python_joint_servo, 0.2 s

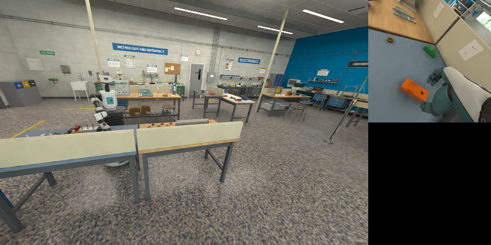R joints 61 -3 53 12 -76 -22, 710 -162 75, 0 0 -100, 91 41 0, 50, tips 15 15 124, 24 79 125, 6 80 125, -10 40 66, -21 39 59. Torso joints 319. Base. Camera 2226 -284 819, -71 59 -40, 62 78 6
arm.servo_j([1.063, -0.045, 0.919, 0.213, -1.327, -0.377])
arm.gripper.move(0.050)
arm.move_thumb(0.015, 0.015, 0.124)
arm.move_index(0.024, 0.079, 0.125)
arm.move_middle(0.006, 0.080, 0.125)
arm.move_ring(-0.010, 0.040, 0.066)
arm.move_little(-0.021, 0.039, 0.059)
torso.move(0.319)
base.move(0.000, 0.000, 0.000)

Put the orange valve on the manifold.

arm.servo_j([1.069, -0.044, 0.905, 0.214, -1.320, -0.378])
arm.move_thumb(0.015, 0.014, 0.124)
arm.move_little(-0.021, 0.039, 0.060)
